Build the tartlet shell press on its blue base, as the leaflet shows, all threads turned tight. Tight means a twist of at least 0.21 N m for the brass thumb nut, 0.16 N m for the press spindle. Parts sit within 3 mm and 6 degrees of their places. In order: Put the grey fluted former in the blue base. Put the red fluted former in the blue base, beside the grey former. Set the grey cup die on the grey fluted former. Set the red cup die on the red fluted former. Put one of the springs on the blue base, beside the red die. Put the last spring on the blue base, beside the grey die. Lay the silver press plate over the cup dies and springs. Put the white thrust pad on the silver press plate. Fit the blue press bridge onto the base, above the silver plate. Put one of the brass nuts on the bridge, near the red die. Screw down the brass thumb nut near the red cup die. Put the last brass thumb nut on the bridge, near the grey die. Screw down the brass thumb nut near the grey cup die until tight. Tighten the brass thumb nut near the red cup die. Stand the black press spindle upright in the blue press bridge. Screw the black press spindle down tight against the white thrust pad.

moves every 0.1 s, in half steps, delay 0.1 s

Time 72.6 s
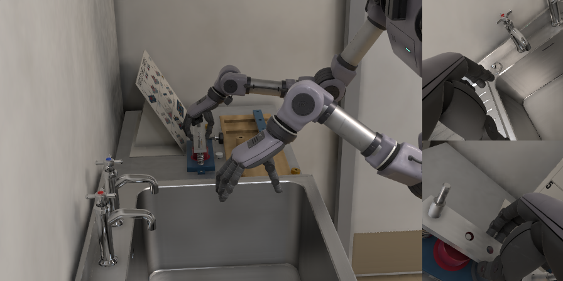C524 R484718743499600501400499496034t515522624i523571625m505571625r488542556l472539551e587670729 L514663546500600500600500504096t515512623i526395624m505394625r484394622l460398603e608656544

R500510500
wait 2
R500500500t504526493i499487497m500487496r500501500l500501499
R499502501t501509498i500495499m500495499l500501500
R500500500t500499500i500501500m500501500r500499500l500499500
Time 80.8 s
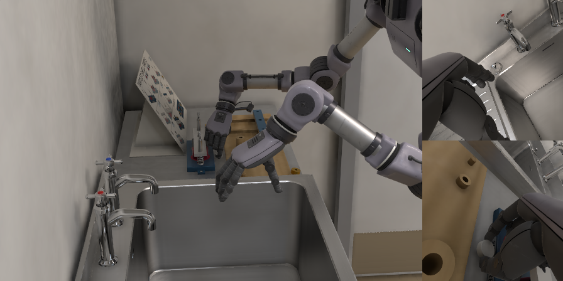C524 R499730740479598499479495402009t515530624i522564625m505544572r489540563l473538557e585665742 L514663546500600500600500504096t515512623i526395624m505394625r484394622l460398603e608656544

Rm500500497l500500498
Rm500500497r500500497l500500498
Rm500500497l500501498
R500498500m500500497r500501497l500501498
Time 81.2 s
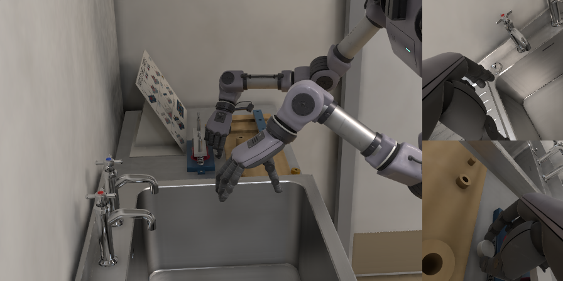C524 R499730740479598499479495402009t514530624i522564625m505544567r489540560l473538554e585665742 L514663546500600500600500504096t515512623i526395624m505394625r484394622l460398603e608656544

R500484500
R500468500m500500497r500501498l500501498
R496448501500502500500
R490434501500508500500m500501498r500501498
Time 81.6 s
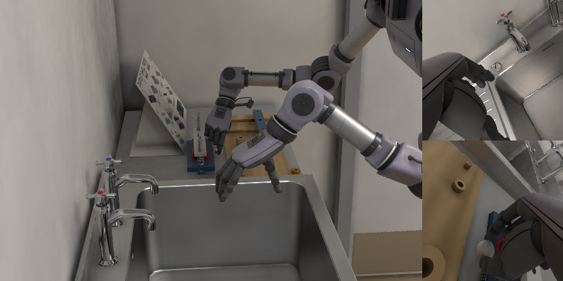C524 R499723740479598499479495402009t514530624i522564625m505544564r488541557l472539552e587665744 L514663546500600500600500504096t515512623i526395624m505394625r484394622l460398603e608656544

R480432505500518500500
R473446507499528499500t502509498m500501499r500501499l500501499
R465462506499532501500
R463476508499534501500
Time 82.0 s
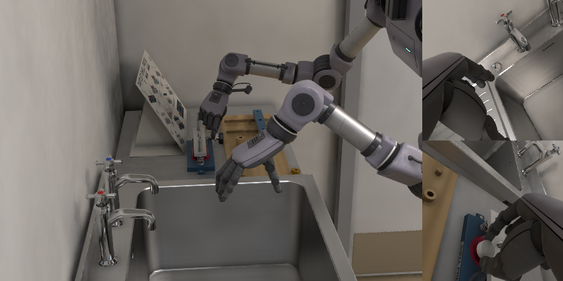C524 R493711742479598503461494408010t514530624i522564625m505545563r488542556l472540551e588665746 L514663546500600500600500504096t515512623i526395624m505394625r484394622l460398603e608656544

R465482506500534500500
R465484506501532501500
R469492505500530503500
R474500505499526501500
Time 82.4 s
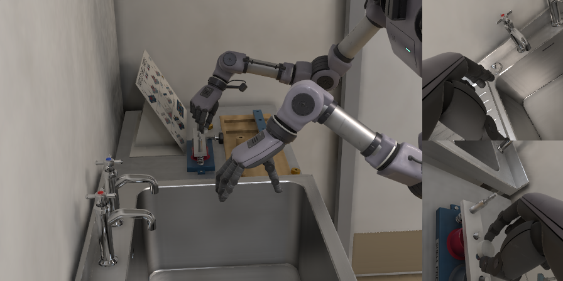C524 R486708743480598507439494421010t514530624i522564625m505545563r488542556l472540551e586665743 L514662546500600500600500504096t515512623i526395624m505394625r484394622l460398603e608656544

R486516503500514500500
R493526501501506501500
R499518501
R503506500
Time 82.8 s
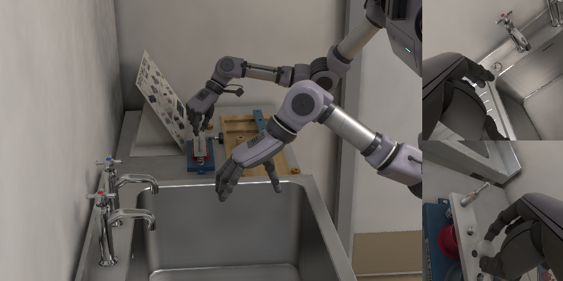C524 R484712744480598509434494425010t514530624i522564625m505545563r488542556l472540551e585665741 L514663546500600500600500504096t515512623i526395624m505394625r484394622l460398603e608656544

hold
R500500500
R500502500
R500508500
R499516499
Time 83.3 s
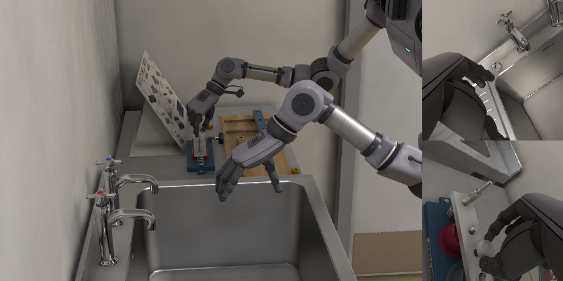C524 R484712744480598509434494425010t514530624i522564625m505545563r488542556l472540551e585665740 L514663546500600500600500504096t515512623i526395624m505394625r484394622l460398603e608656544

R499518499497500500500
R500516500
R501508501500500500500
hold
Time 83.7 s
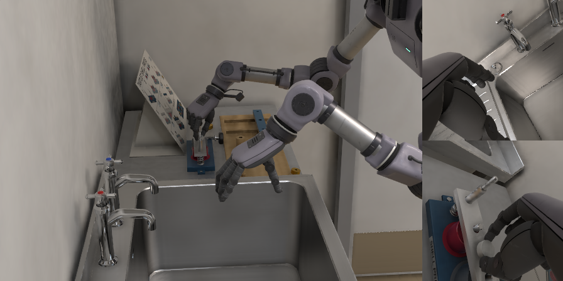C524 R484716744480598508434493425010t514530624i522564625m505545563r488542556l472540551e585665740 L514663546500600500600500504096t515512623i526395624m505394625r484394622l460398603e608656544

hold
Rt501504499i499496499
Rt499500500i500499500
Rt500499500i500501500
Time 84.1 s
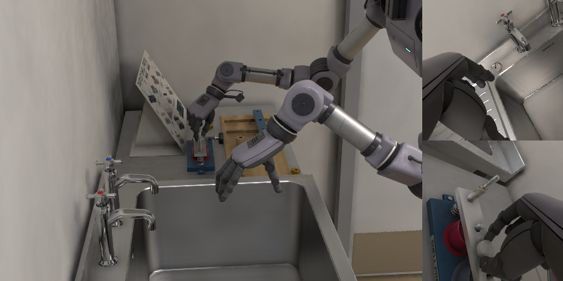C524 R484716744480598508434493425011t514529624i522565625m505545563r488542556l472540551e585665740 L514663546500600500600500504096t515512623i526395624m505394625r484394622l460398603e608656544

hold
Rt501499500i500501500
Ri500501500
Rt500494500i500505500m500500501
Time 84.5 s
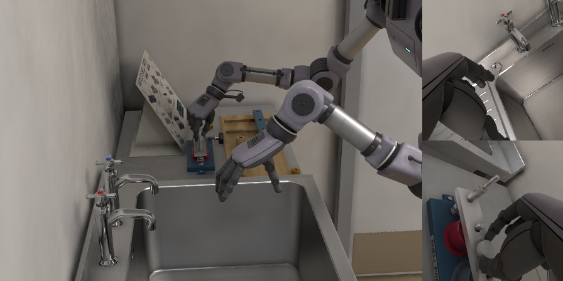C524 R484716744480598508434493425013t514528624i522566625m505545563r488542556l472540551e585665740 L514663546500600500600500504096t515512623i526395624m505394625r484394622l460398603e608656544

Rt500492500m500499505r500498505l500499504
Rt500492500m500498507r500499505l501497505
Rt501494500m500498508r500499505l501498506
R500494500t501496500m500500506r500499506l500499505
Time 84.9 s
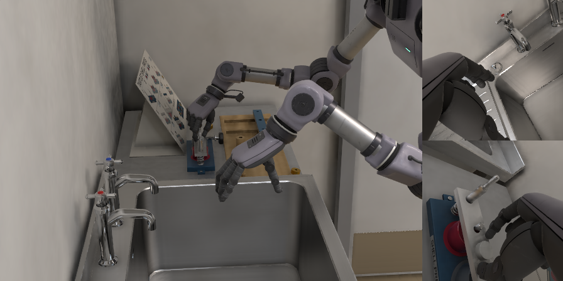C524 R484716744480598508434493425021t514521624i523571625m505543568r488541560l473538555e585665740 L514663546500600500600500504096t515512623i526395624m505394625r484394622l460398603e608656544

R500480500m500501504
R504462507500502500500t500501500l500500502
R511444520499508499500t500503500
R523454541497516497500m500500501r500500501
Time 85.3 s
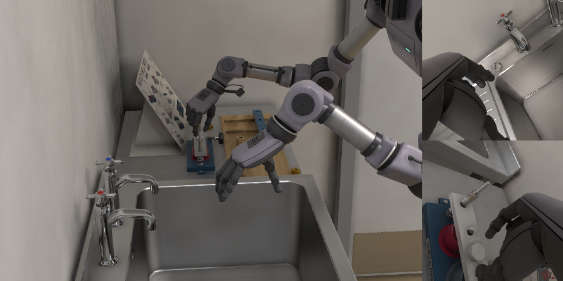C524 R485708746481598508432493427023t515519624i523571625m505544573r489540565l473538559e587665743 L514662546500600500600500504096t515512623i526395624m505394625r484394622l460398603e608656544

R539480566494524494500
R547504580492530494500
R548514584493532496500
R550516583494532494500
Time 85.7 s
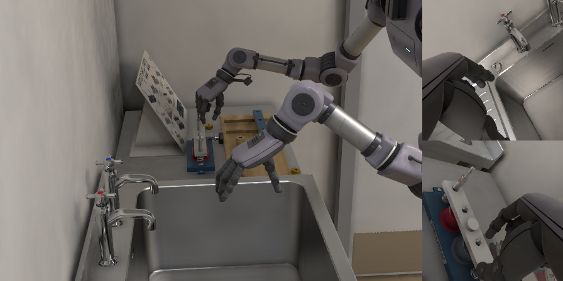C524 R493706759486599507420493441022t515521624i523571625m505544574r489540566l473538559e595664753 L514663546500600500600500504096t515512623i526395624m505394625r484394622l460398603e608656544

R550518583494532494500
R548518581493532496500
R548518584493532496500
R548516584494532494500
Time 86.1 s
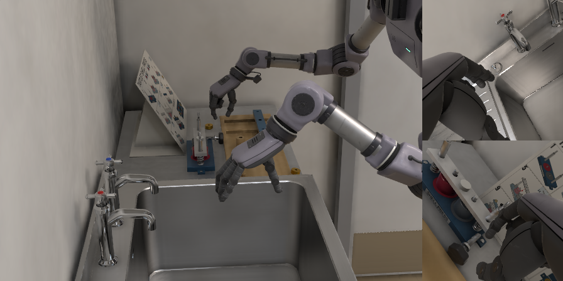C524 R505710780492600505406494466022t515521624i523571625m505544574r489540566l473538559e609659768 L514663546500600500600500504096t515512623i526395624m505394625r484394622l460398603e608656544

R550516583494532494500
R547518577494530494500
R543516573494528494500
R534512559496522496500
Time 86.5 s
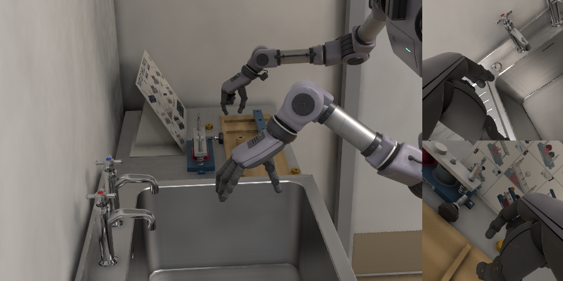C524 R515714797497600501401497488022t515521624i523571625m505544574r489540566l473538559e617652777 L514663546500600500600500504096t515512623i526395624m505394625r484394622l460398603e608656544

R523508541497514497500
R515506524499510499500
hold
hold
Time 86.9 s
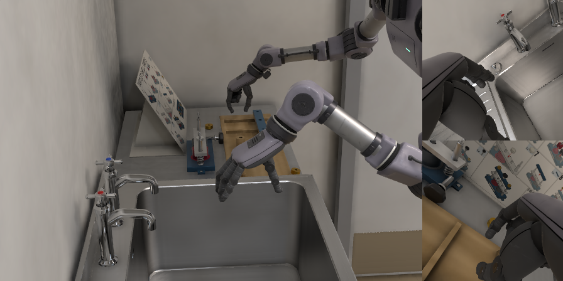C524 R519715803498600500400498496022t515521624i523571625m505544574r489540566l473538559e619650779 L514663546500600500600500504096t515512623i526395624m505394625r484394622l460398603e608656544

hold
B498500500
B490500500
B476500500
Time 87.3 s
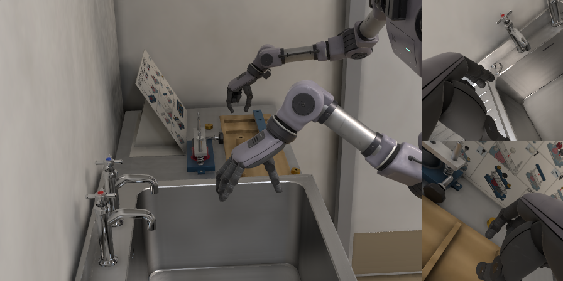C524 R519715803498600500400498496022t515521624i523571625m505544574r489540566l473538559e619650779 L515662546500600500600500504096t515512623i526395624m505394625r484394622l460398603e609656544

B462500500
B457500500
B463500500
B477500500
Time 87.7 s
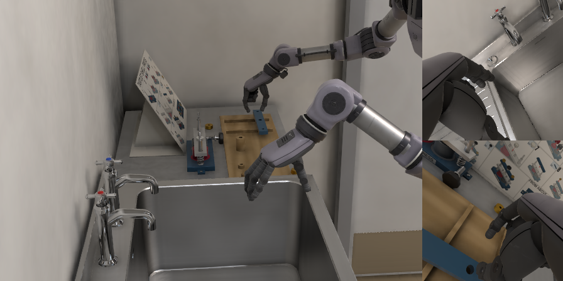C524 R538716804499600500400499496022t515521624i523571625m505544574r489540566l473538559e637650779 L533663547500600500600500504096t515512623i526395624m505394625r484394622l460398603e627656545

hold
hold
hold
hold
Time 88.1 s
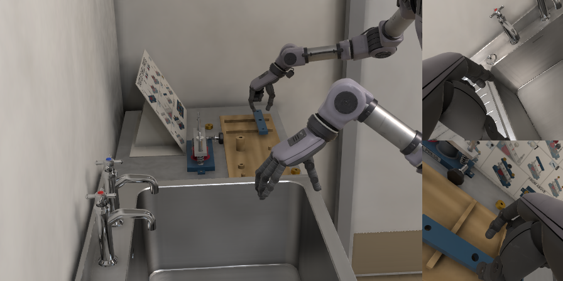C524 R539715804498600500400498496022t515521624i523571625m505544574r489540566l473538559e639650780 L534662547500600500600500504096t515512623i526395624m505394625r484394622l460398603e629656545

hold
hold
hold
Rt500497501i500505501m500500503
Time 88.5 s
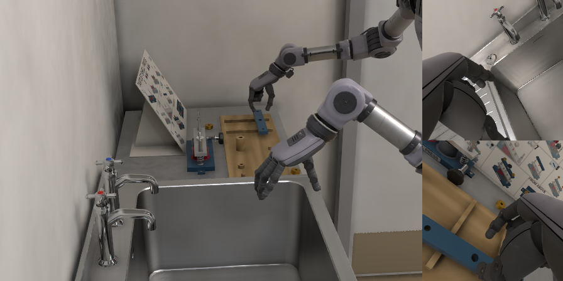C524 R539715804498600500400498496022t515521624i523571625m505544574r489540566l473538559e639650780 L534663547500600500600500504096t515512623i526395624m505394625r484394622l460398603e628656545

Rt500488502i501515502m500503520
Rt500477501i502525501m500520540
Rt500472498i502524499m500553545
Rt500479497i502519497m500553529
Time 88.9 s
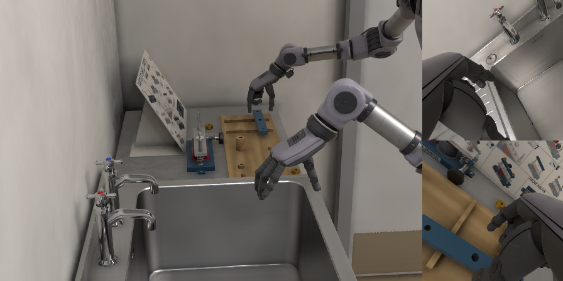C524 R539715804498600500400498496065t515499625i525596627m505564616r489540566l473538559e639650780 L534663547500600500600500504096t515512623i526395624m505394625r484394622l460398603e629656545

Rm500540509
Rm500519500
hold
Rt500499500
